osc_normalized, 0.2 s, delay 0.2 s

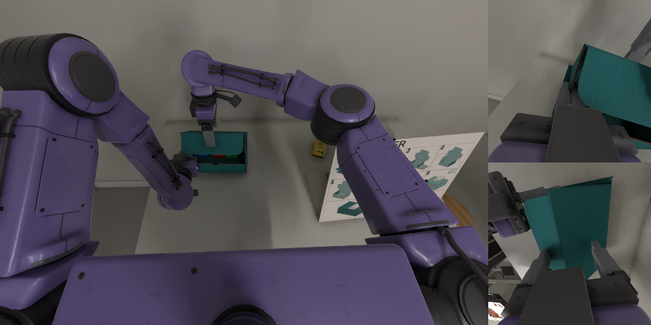R 503 91 178, -16 0 -99, 99 0 -16, 82. L 482 188 110, 93 5 -37, 8 -99 6, 6. Base. Head -2 61. Camera 115 -2 676, 48 -2 -88, -4 -100 0

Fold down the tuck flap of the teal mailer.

[0.003, 0.001, -0.003, -0.013, -0.041, 0.001, -0.45, 0.000, 0.000, 0.000, 0.000, 0.000, 0.000, 1.00, 0.000, 0.000, 0.000, 0.000, 0.000]
